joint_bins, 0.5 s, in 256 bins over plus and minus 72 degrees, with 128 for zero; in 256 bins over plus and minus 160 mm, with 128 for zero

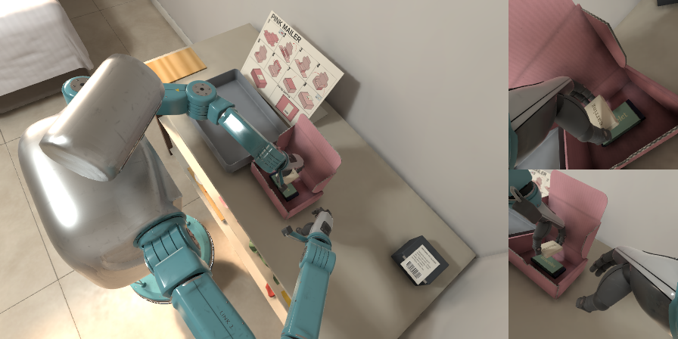R joints 18 103 -25 124 90 -24 31, 447 -337 955, 4 35 -94, 99 11 9, 60, tips 15 9 125, 21 84 126, 4 84 125. L joints 87 -16 -89 67 41 -84 82, 522 -161 899, 0 0 -100, -100 4 0, 64, tips 15 -6 124, 21 -85 126, 3 -86 125. Torso joints 262. Base. Camera 114 -394 1767, 32 32 -89, 81 -57 9

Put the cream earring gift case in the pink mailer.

128 128 128 128 128 128 128 159 128 128 128 128 128 128 128 128 128 120 126 123 120 122 136 129 131 128 128 128 128 128 128 128 128 128 128 128 128 128
